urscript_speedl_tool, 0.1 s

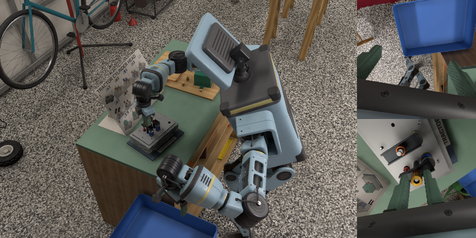R -202 1239 1238, 0 100 0, 54 0 -84, 25. L -62 1141 714, 0 100 0, -66 0 75, 110. Base. Camera 1399, -3 70 71, 100 4 0

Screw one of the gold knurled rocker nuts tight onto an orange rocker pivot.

speedl(in_tool([0.001, 0.007, 0.003, 0.00, 0.03, -0.74]), a=5) # right
rq_move(235) # right
speedl(in_tool([0.000, 0.000, 0.000, 0.00, 0.00, 0.00]), a=5) # left
rq_move(0) # left
set_base([0.000, 0.000, 0.00])
